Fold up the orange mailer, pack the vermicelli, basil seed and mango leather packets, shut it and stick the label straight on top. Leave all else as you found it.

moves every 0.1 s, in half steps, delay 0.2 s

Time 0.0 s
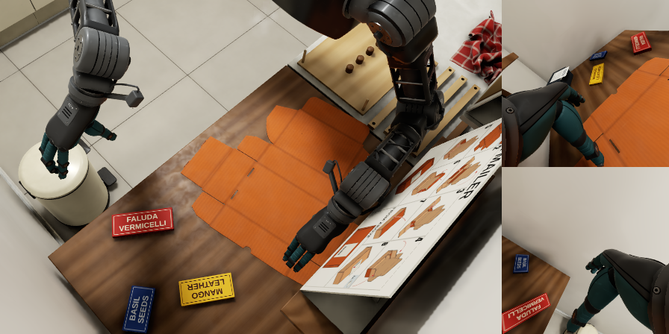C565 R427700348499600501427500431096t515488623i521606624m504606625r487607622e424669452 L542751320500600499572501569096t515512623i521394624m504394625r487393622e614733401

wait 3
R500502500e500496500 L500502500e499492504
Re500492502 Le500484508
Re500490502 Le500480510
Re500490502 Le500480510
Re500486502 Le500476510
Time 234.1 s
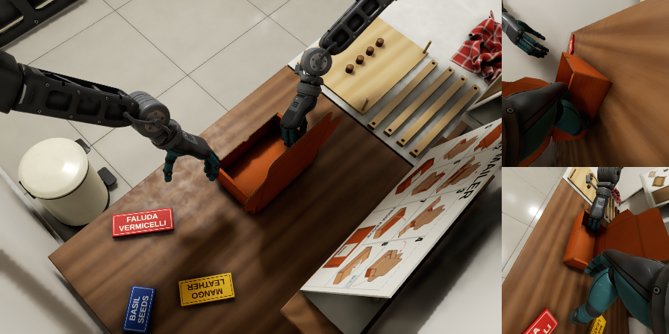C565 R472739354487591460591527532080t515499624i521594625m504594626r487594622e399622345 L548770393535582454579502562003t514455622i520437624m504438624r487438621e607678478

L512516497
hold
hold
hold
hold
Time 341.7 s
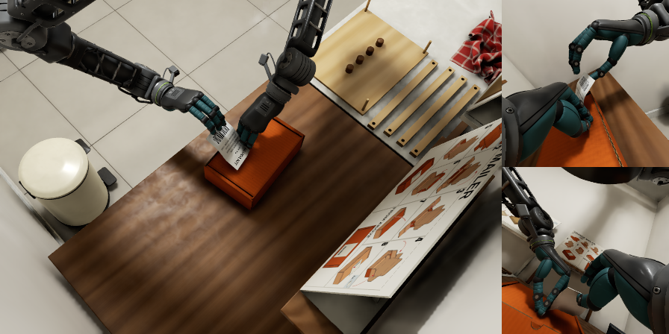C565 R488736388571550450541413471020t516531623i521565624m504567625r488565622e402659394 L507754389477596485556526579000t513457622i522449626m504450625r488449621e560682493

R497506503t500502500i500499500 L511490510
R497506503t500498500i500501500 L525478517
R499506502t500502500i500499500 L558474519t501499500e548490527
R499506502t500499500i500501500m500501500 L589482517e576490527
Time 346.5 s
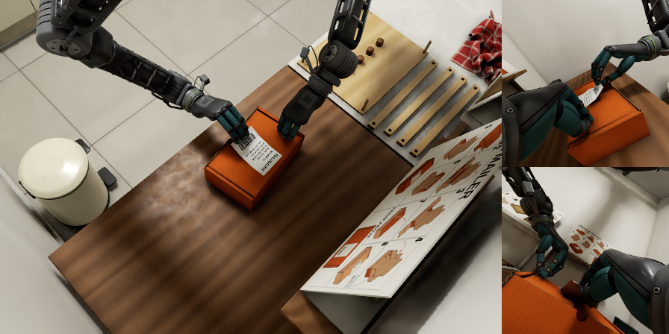C565 R504749389568550446539413469000t516543623i521554625m504555625r488550622e416673402 L532753395477596485555526579000t513457622i522449626m504450625r488449621e583678499

hold
Li500501499
hold
hold
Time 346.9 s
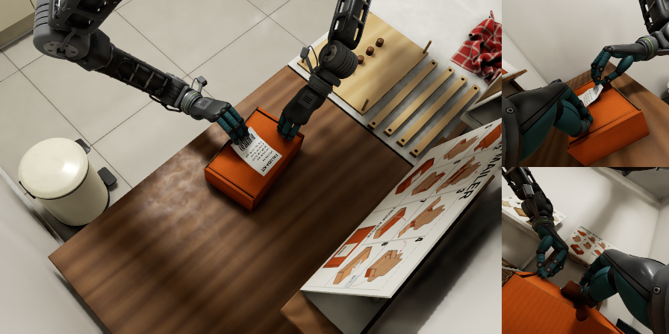C565 R504749389569550447539413470000t517543623i522554625m504555625r488550622e416673401 L532753395477596485555526579000t513457622i522450626m504450625r488449621e583678499

L500508502
R499498496 L499510502
R502486493
R506474490
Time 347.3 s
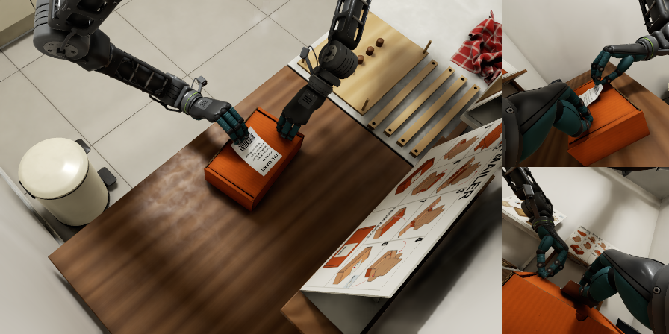C565 R504749389569550447539413470000t517543623i522554625m504555625r488550622e416673401 L532753395476596484555526579000t514457622i523449625m504450624r488449621e583678499

R510468489t498508497m501498499r500499500
R511466487
R514466490
R514466490
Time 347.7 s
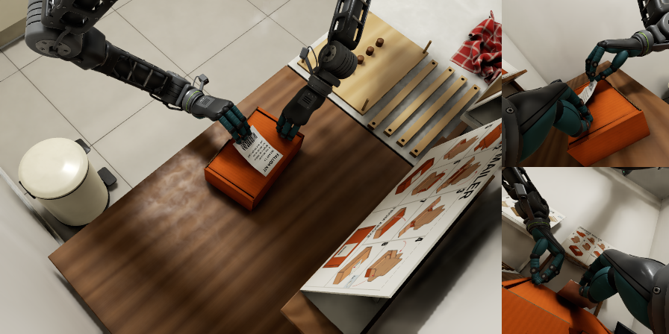C565 R506743387569550447539413470000t516543623i521554625m504555625r488549622e412670400 L532754395477596484555526579000t514457622i523449625m504450624r488449621e583678499

R514466490
R510468491
R507478496
hold
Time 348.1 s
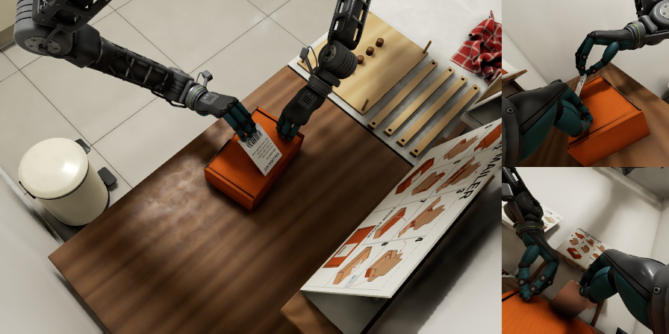C565 R509736385569550447540413470000t516543623i521554625m505555625r488549622e409667399 L532754395477596484555526579000t514457622i523449625m504450624r488449621e583678499

Li499502500
hold
R500502500
R502508500500498500500
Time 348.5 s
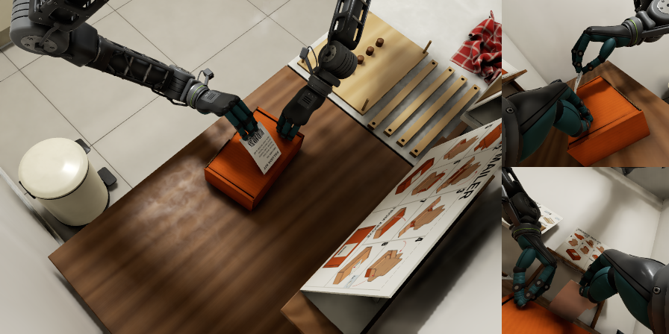C565 R509735385569550447540413470000t516543623i521554625m505555625r488549622e409667399 L532754395477596484555526579000t514457622i522449626m504450624r488449621e583678499

R502514500500496500500
R497520505
R488524511 Lt501495498i499504498m500502500
R487526514t500508497i499494498 L501508504t502491498i499506498
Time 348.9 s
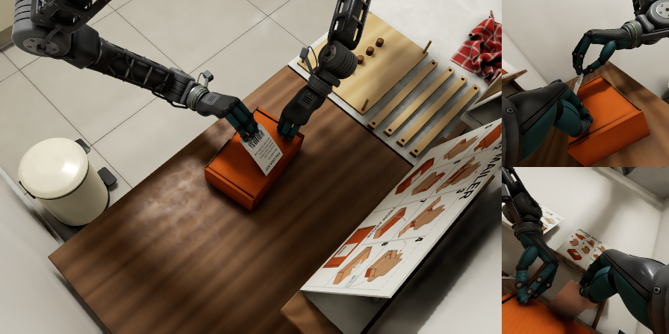C565 R509739385570550448540413471000t516543623i521554625m505555625r488549622e410668398 L532754395477596484555526579000t513457622i522450626m504450624r488449621e583678499

R486528512 Lm501503500
R488530509 Lt502491498
R488532509 Li499507497
R490532509 Lt502491497
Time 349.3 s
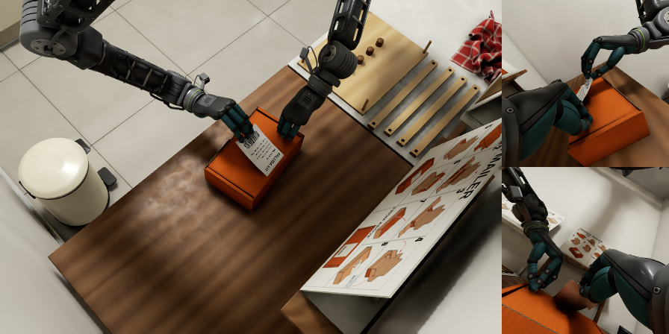C565 R506744387570550448540413471000t516543623i521554625m505555625r488549622e412670400 L532753395477596484555526579000t514456623i522450626m504451624r488449621e583678499

R491530506
R497518503 Lt502491497
Lt502495499i499504499m500501500
Rr500499499 Lt501499500i499502499m499500500
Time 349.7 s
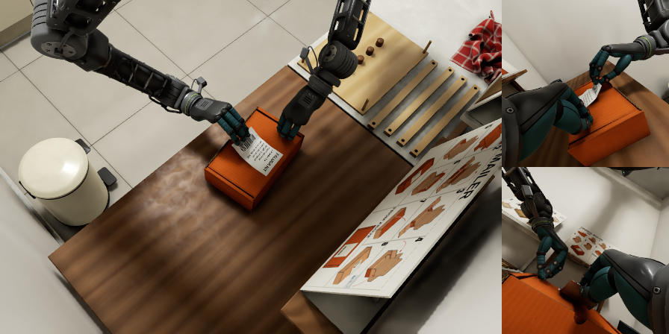C565 R504749388570549448540413471000t516543623i521554625m505555625r488549622e416673401 L532753395477596484555526579000t514455623i522450626m504450625r488449621e583678499

hold
Lt500501500i499502499
L498502499t501498499i499503499
L491482490t502494498i499505498m500502500
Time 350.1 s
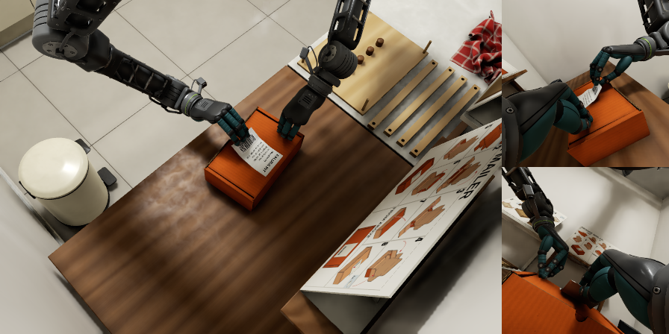C565 R504749388570550448540413471000t516543623i521554625m505555625r487549621e416673401 L532753395477596484555526579000t513456623i522450626m503450624r488449621e583678499

L475468473t502491497i499506498
R498500500 L451472444500498500500i499505498m501503499e442524467
L441490426t503493498i499503498m501502499
L446504431i499504498
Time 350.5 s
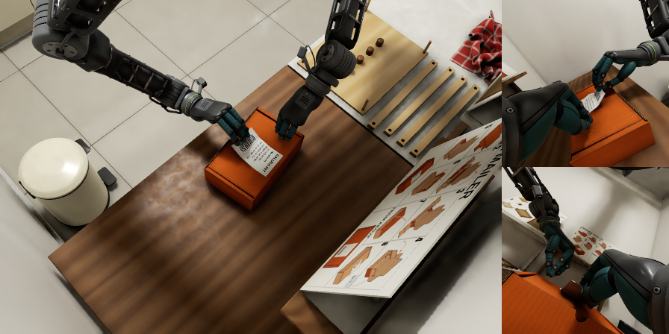C565 R504749388570550448540413470000t516543623i521554625m505555625r487549621e416673401 L526749387477596485554526580000t513456623i521451625m503450625r488449621e576681496

L462512456
L481520482
L495526495
L500528502500498500500t503497500i500501500m500501500
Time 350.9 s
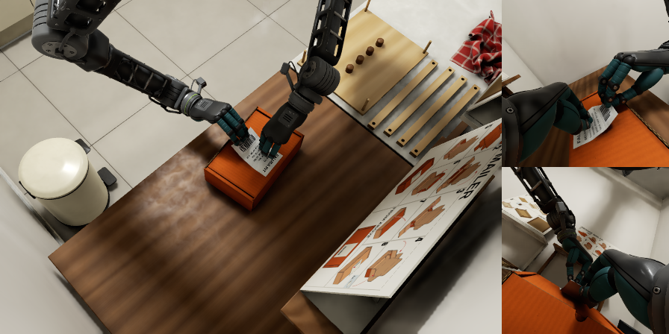C565 R504749388570550448540413471000t516543623i521554625m505555625r487549621e416673401 L519751379477596485554526580000t513457623i521451625m504450625r488449621e567685487

L500526502t502499500i501500500
L499524504t502498499i500502499m500501499
Rt501510496 Lt502496498i500504498m500502499
Li499504498
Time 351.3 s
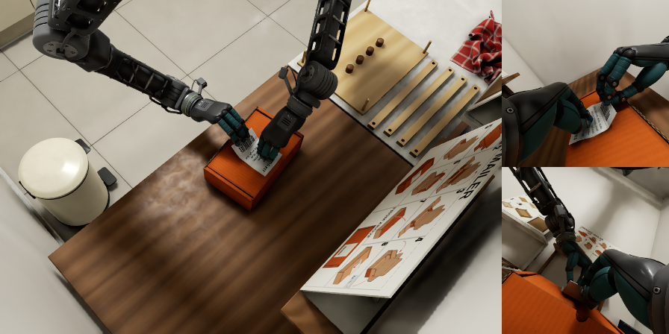C565 R505750388570550448540413471000t516543623i521553625m505555625r487550622e416673401 L519753379477596484553526580000t513455623i522450626m504449625r488449621e567685487

Lt502492497i499506497m500503499
Lt503492498m501505499r500502500
Lt502495500i499504499m501504500r500504500
Rt500506498i500497499
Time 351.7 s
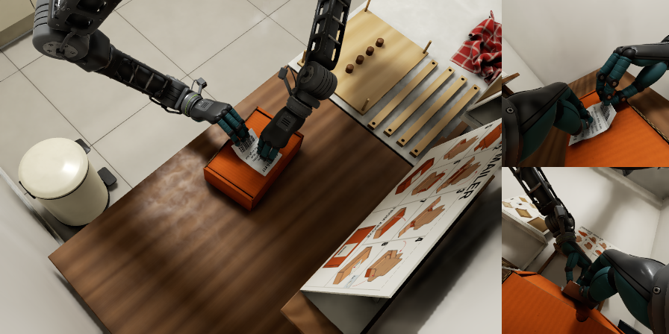C565 R504750388570550448540413471000t516543623i521554625m505555625r487550622e416673401 L519753378477596484554527580000t513455623i522451625m504450625r488450622e567685487

R498496500t500501500i500499500m500499500r500499500
R500494500t500498500i500502500m500502500r500502500
R500494500t500496500i500504500m500504500r500504500
R500494500t500501499i500501500m500502500r500501500
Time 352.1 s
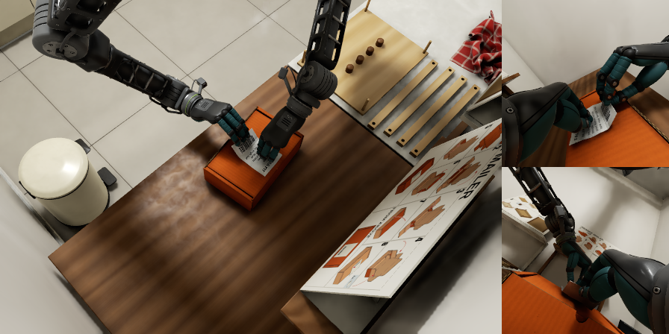C565 R505749388570550448540413471000t516541624i521554625m505555625r487551622e416673401 L519753378477596484553527580000t514455624i522449626m504450625r488453621e566685487

R500494500t501501499i500502500m500502500r500502500
R500494500t500494499i500509500m500509500r500515500
R500492500t500490500i500510500
R500494500t500489500r500511500
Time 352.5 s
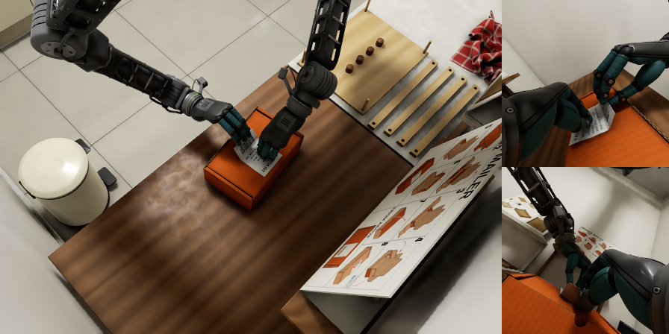C565 R505748388570550448540413470013t515533624i521561625m504562625r487560622e415672401 L519753378477596484553527580000t514455624i522449626m504450625r488453621e566685487

Rt500492500
hold
hold
hold
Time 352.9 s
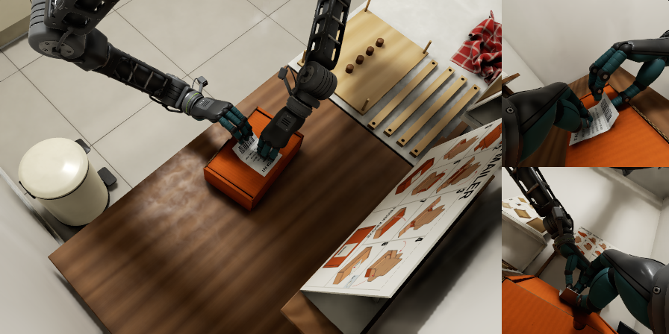C565 R505747388570550448540413470027t515524624i521566625m504567625r487567622e414672401 L519753378477596484553527580000t514455624i522449626m504450625r488453621e566685487

hold
Rt500500501
R497500503t500501501
R491500506t500502501
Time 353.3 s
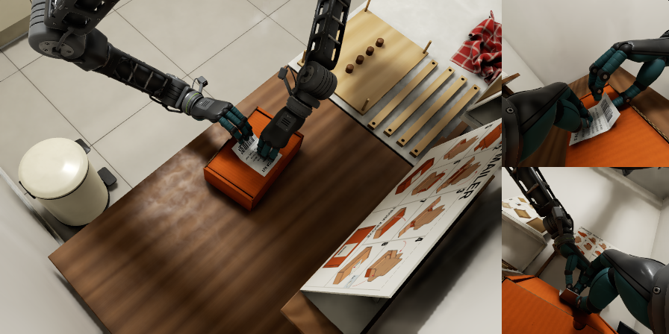C565 R505747388570550448540413470028t515524624i521566625m504567625r487567622e414672401 L519753378477596484553527580000t514455624i522449626m504450625r488453621e566685487

R489500507
R488498509t500503500
R486498510t499504499
R498500500t499505499 L498500500500500500500
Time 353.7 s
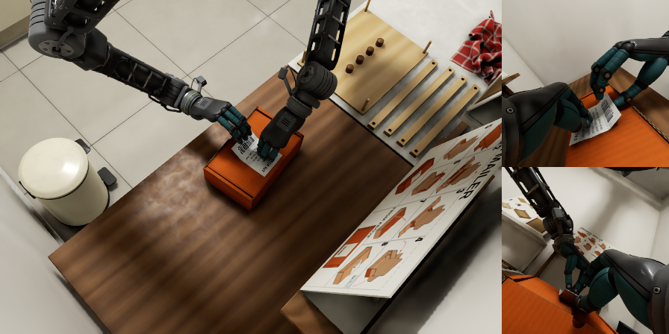C565 R504747388570549448540413471028t516523625i521566625m504567625r487567622e414671401 L519753378477596484554527580000t514455624i522449626m504451625r488453621e566685487

hold
Rt500501500 Lt502500500i499501499m500500499r500496500
Lm500500499
L500502502
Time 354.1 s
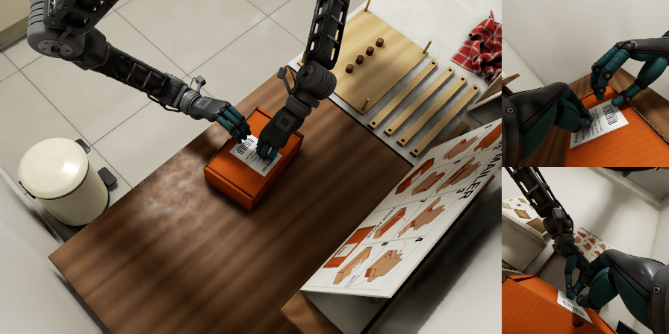C565 R504747388570550448540413470024t515528624i521566625m504567625r487567622e414671401 L519753378477596484554527580000t513456624i521450626m504450626r488452621e566685487

Lt502495499i500503499m500502499
Lt502494498
R500500502 Lt502497499i500502499
R488492509 L500492500t502499500i499501500m500501500
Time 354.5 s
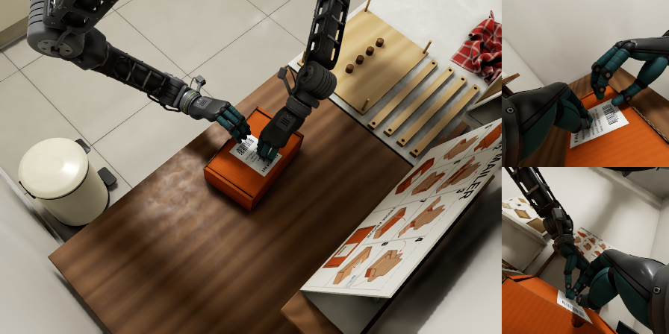C565 R504747388570550448540413470024t515528624i521566625m504567625r487567622e414671401 L519753378477596484554527580000t513456624i521450626m504449626r488449621e566685487

R470480520t500499500i500501500r500501500 L500480500
R448466517t500487500i500513500m500513500r501512500 L506478515m500501499
R436452497i500513500 L518488539502502500500t502498499i500502499
R429444478r500510500 L521504542e532488529
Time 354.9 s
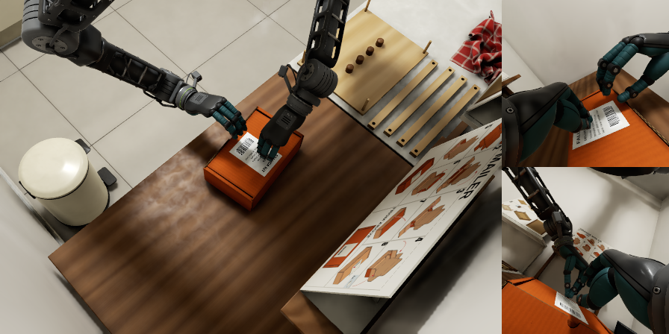C565 R496742391570550448540413470037t515521625i521573625m504573626r487573622e410667401 L520750381477596484554526580000t513456624i521449626m504449626r488449621e566684489

R426440467 L513518521t502496499i500503499m500502499
R422436459 L503528503t503494498i499503499
R421436455 L500530498t502498500i500501500m500501500
R441452469 L500522500
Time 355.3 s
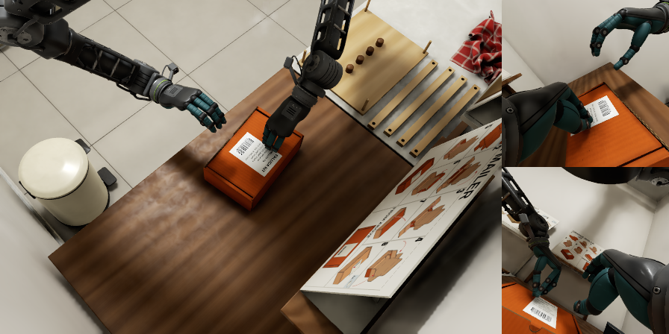C565 R483731385570550449540414470050t515515624i521579625m504580625r487579622e398654392 L522753385477596485554526580000t513456624i521450625m503449625r488449621e570683492

R474478486 L501518504502500500500t502498499
L501504504t502496498i500503498m500501500
R502500500 L500478502t502495498i500504498
L482470478t502496498e477504489
